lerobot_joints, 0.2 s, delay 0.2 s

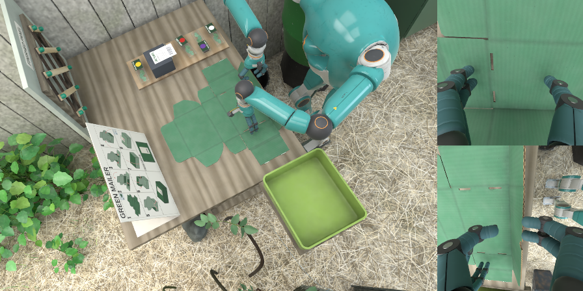R joints 123 53 -82 116 -81 83 88, 429 -52 99, 11 -1 -99, -99 -2 -11, 33, tips 0 -25 129, 12 24 131, -12 24 130. L joints 101 46 -66 89 -93 95 -26, 536 87 34, -1 1 -100, -1 -100 -1, 112, tips 0 65 146, 12 -65 148, -12 -63 148. Torso joints 411. Base. Camera 817 658 1254, -9 -39 -92, -89 45 -11
{"right_j1.pos": 123.4, "right_j2.pos": 53.0, "right_j3.pos": -82.5, "right_j4.pos": 115.9, "right_j5.pos": -81.3, "right_j6.pos": 83.1, "right_j7.pos": 88.0, "right_grip.pos": 26, "right_thumb_x.pos": 0.0, "right_thumb_y.pos": -25.4, "right_thumb_z.pos": 129.4, "right_index_x.pos": 11.5, "right_index_y.pos": 24.3, "right_index_z.pos": 130.8, "right_middle_x.pos": -11.5, "right_middle_y.pos": 24.2, "right_middle_z.pos": 130.5, "left_j1.pos": 101.4, "left_j2.pos": 45.9, "left_j3.pos": -65.8, "left_j4.pos": 89.1, "left_j5.pos": -93.1, "left_j6.pos": 95.0, "left_j7.pos": -25.6, "left_grip.pos": 89, "left_thumb_x.pos": 0.0, "left_thumb_y.pos": 65.2, "left_thumb_z.pos": 146.4, "left_index_x.pos": 11.5, "left_index_y.pos": -65.0, "left_index_z.pos": 147.6, "left_middle_x.pos": -11.5, "left_middle_y.pos": -63.3, "left_middle_z.pos": 148.2, "t1.pos": 410.6, "forward.pos": 0.0, "left.pos": 0.0, "turn_left.pos": 0.0}

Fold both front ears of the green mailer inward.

{"right_j1.pos": 122.7, "right_j2.pos": 56.6, "right_j3.pos": -82.9, "right_j4.pos": 117.1, "right_j5.pos": -79.6, "right_j6.pos": 85.5, "right_j7.pos": 84.9, "right_grip.pos": 25, "right_thumb_x.pos": 0.0, "right_thumb_y.pos": -24.6, "right_thumb_z.pos": 129.4, "right_index_x.pos": 11.5, "right_index_y.pos": 23.8, "right_index_z.pos": 130.7, "right_middle_x.pos": -11.5, "right_middle_y.pos": 23.4, "right_middle_z.pos": 130.5, "left_j1.pos": 108.1, "left_j2.pos": 49.5, "left_j3.pos": -63.4, "left_j4.pos": 90.9, "left_j5.pos": -86.8, "left_j6.pos": 101.2, "left_j7.pos": -13.2, "left_grip.pos": 71, "left_thumb_x.pos": 0.0, "left_thumb_y.pos": 55.2, "left_thumb_z.pos": 145.7, "left_index_x.pos": 11.5, "left_index_y.pos": -48.8, "left_index_z.pos": 147.1, "left_middle_x.pos": -11.5, "left_middle_y.pos": -47.9, "left_middle_z.pos": 146.8, "t1.pos": 411.5, "forward.pos": 0.0, "left.pos": 0.1, "turn_left.pos": 0.0}
